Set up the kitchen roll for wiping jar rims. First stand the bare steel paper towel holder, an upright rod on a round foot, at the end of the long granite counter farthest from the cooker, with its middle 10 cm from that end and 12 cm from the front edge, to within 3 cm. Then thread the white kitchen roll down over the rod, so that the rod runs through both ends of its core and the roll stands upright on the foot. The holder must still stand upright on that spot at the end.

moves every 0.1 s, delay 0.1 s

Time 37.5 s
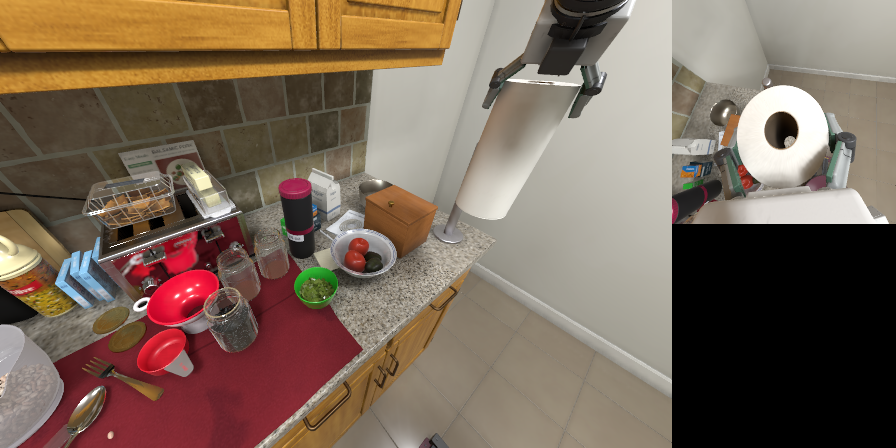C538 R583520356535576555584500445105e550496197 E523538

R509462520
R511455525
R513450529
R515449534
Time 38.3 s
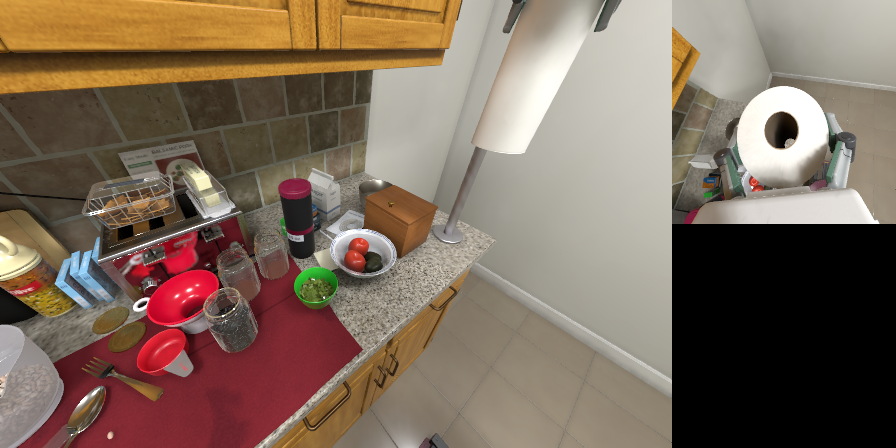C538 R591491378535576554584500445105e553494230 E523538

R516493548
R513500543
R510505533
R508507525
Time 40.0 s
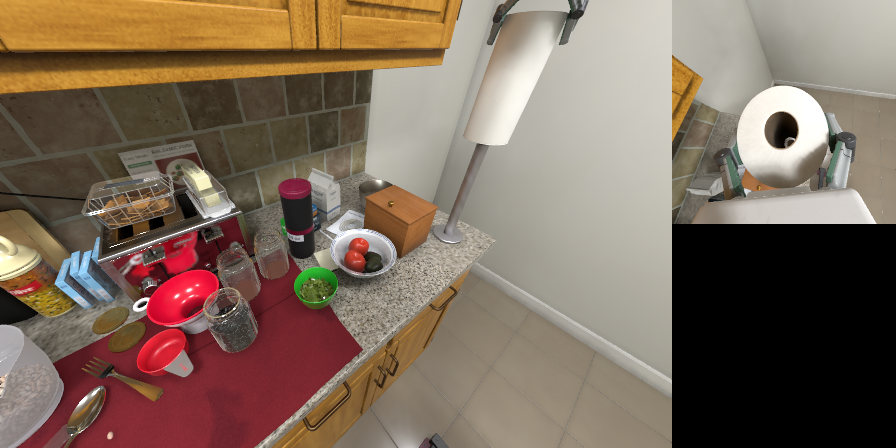C538 R597499397537574556584500445105e556496245 E523538

R500521500
R500526499
R500535499
R500543500
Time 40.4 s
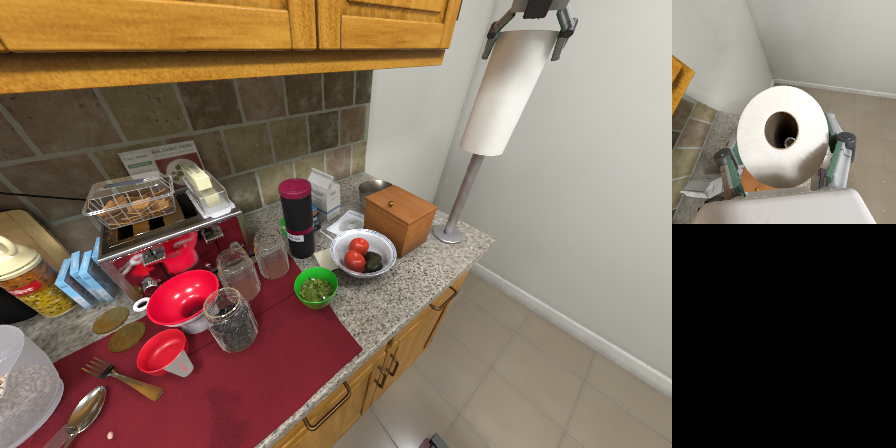C538 R597507397537574556584500445105e555495241 E523538

R500553500500500500500
R500559500
R500563499
R499565499
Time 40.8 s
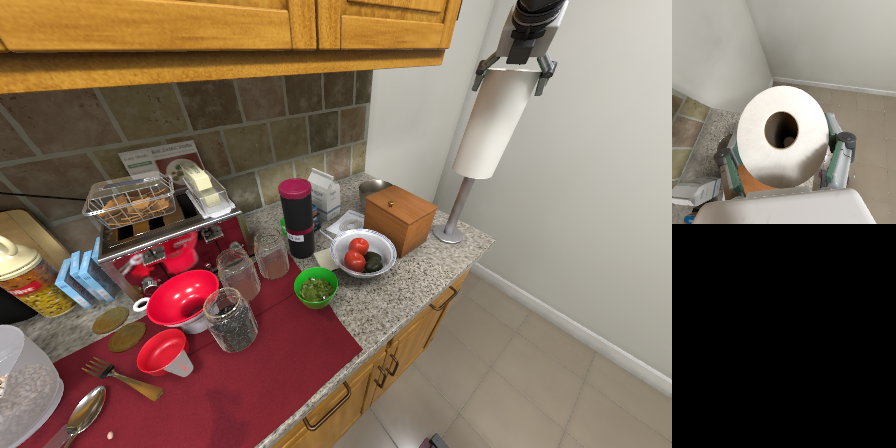C538 R597525398537573557584500445105e554495236 E523538

R499565499
R499565499
R500564500
R500561500
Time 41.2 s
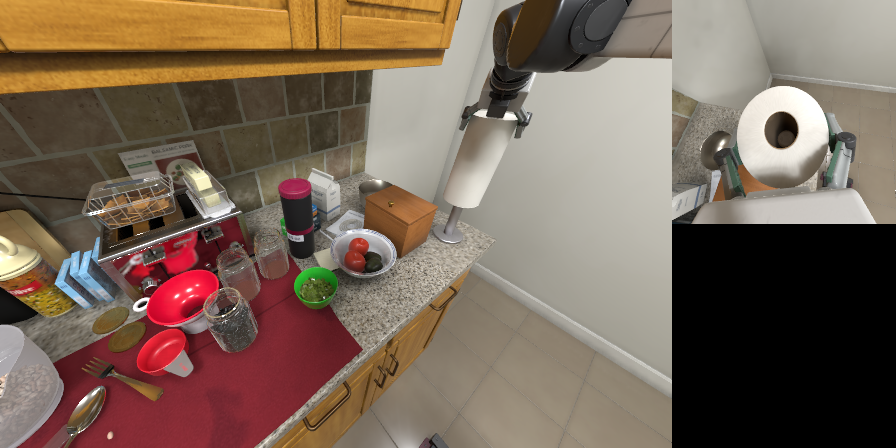C538 R597547397537573557584500445105e554495236 E523538

R500556500
R500549499
R500541499
R500534499
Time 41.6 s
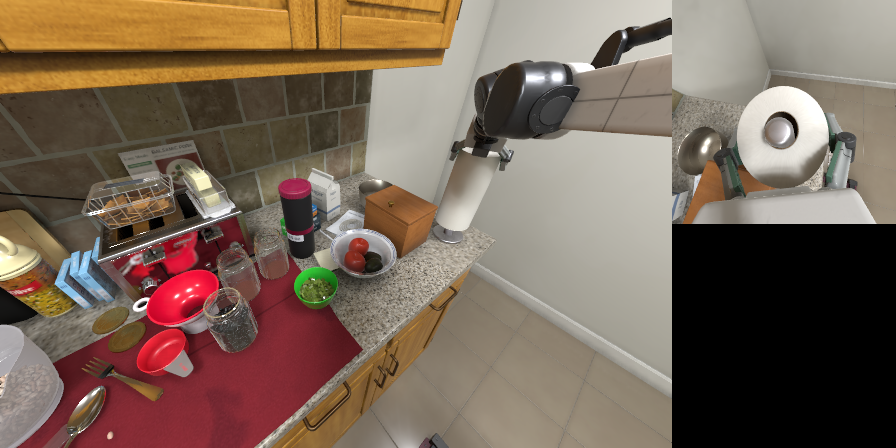C538 R597566397537573557584500445105e555495239 E523538

R500526500
R500518499
R500510499
hold
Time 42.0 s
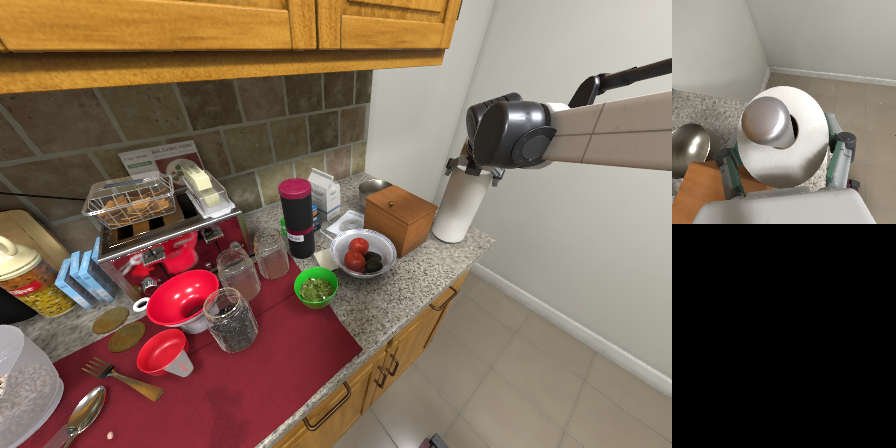C538 R597575397537574557584500445105e555495241 E523538

hold
hold
R500501501
R500501501500500500521
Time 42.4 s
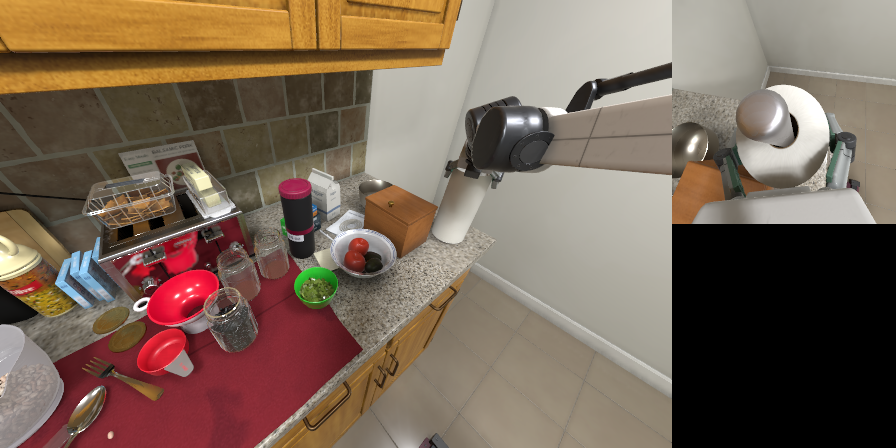C538 R597576397537574556584500445105e555495241 E523538

hold
R499500499
R496497494
R491495487
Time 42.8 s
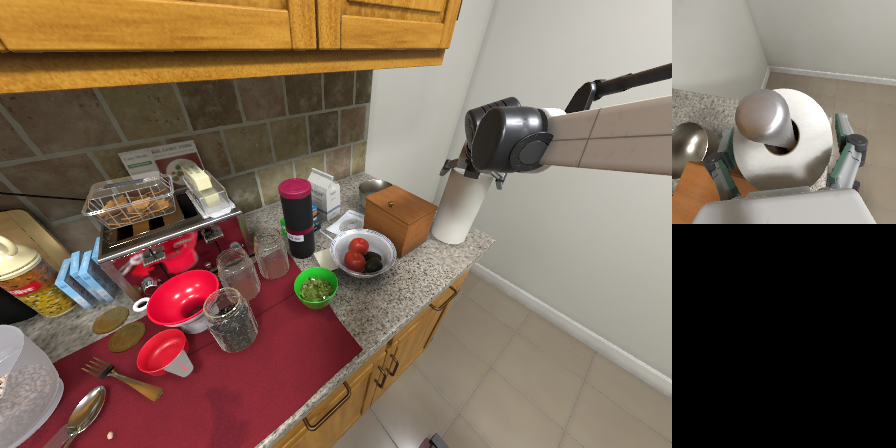C538 R596576397537574556584500445126e555495241 E523538

R485492477
R480489468
R475485461500500501500
R472484457
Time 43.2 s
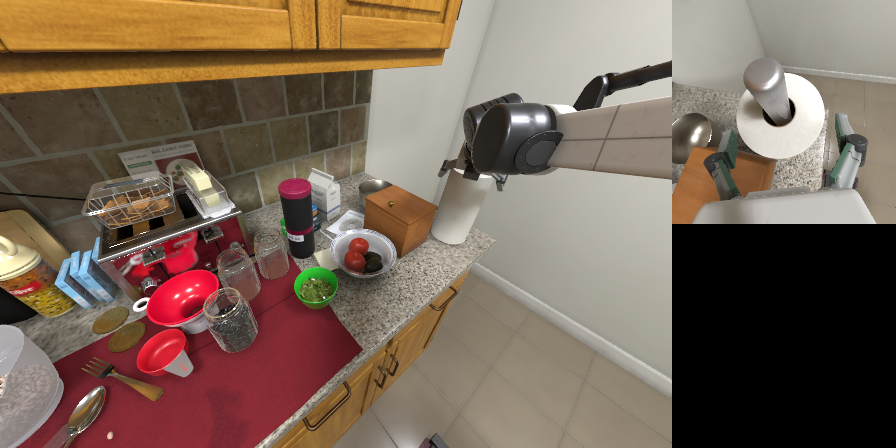C538 R590572387537574557584500445126e553494230 E523538

R472484458
R476486462
R480489469
R484492476500500500500
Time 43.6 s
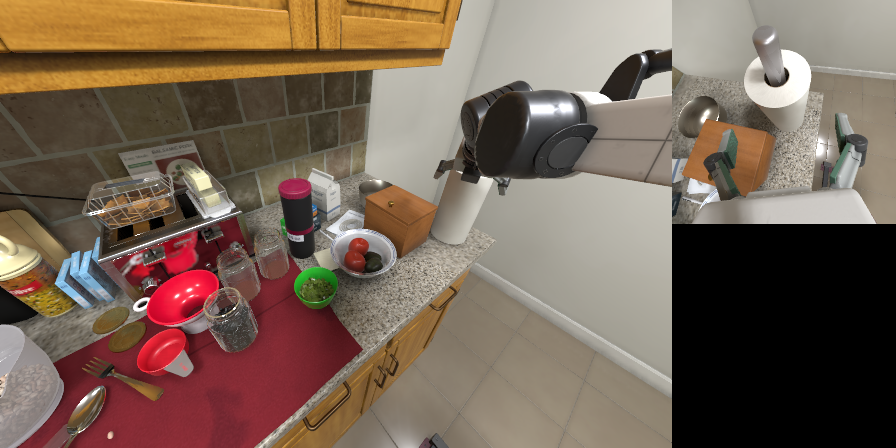C538 R582567374536574557584501445126e552493215 E523538

R490495485
hold
hold
hold
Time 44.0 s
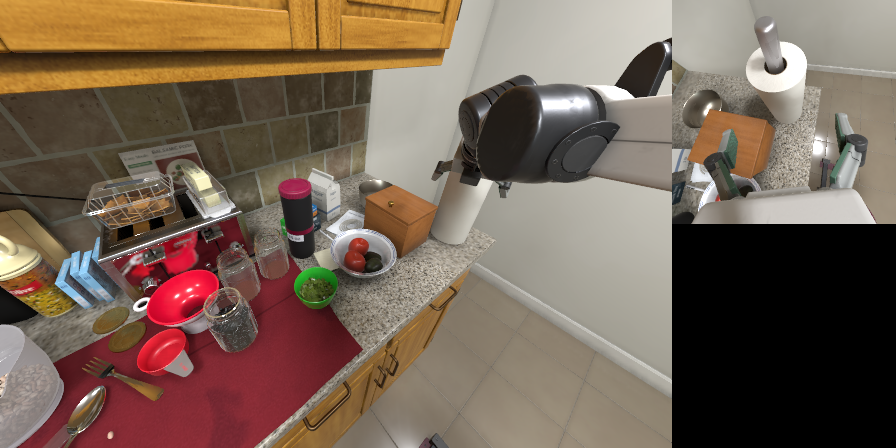C538 R579566370536574557584501445126e551494210 E523538

hold
hold
hold
hold
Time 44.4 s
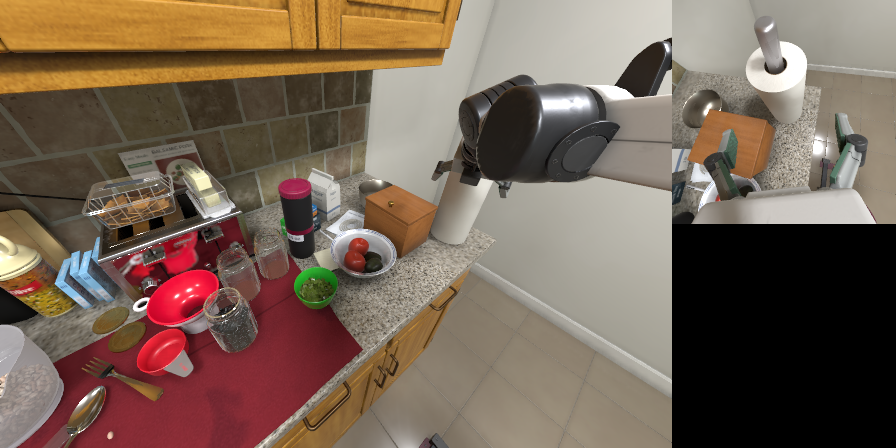C538 R579566370536574557584501445126e551494210 E523538

hold
hold
